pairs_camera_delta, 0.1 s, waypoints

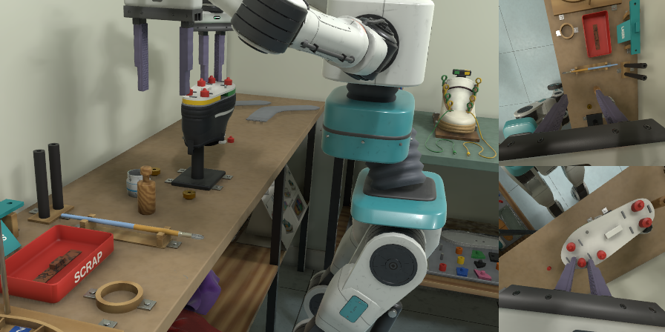R -99 -232 1441, -4 95 32, -84 14 -53, 29. L -155 -145 1004, -4 94 33, -96 -13 25, 70. Base. Camera 485, 4 -95 -32

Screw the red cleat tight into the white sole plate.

R: position x=+1 y=+0 z=+0 rotation rx=+2.1 ry=-47.4 rz=-16.1 | L: position x=+0 y=+0 z=+0 rotation rx=-0.1 ry=-0.5 rz=-0.2 | base forward=+0 left=+0 turn_left=+0.0
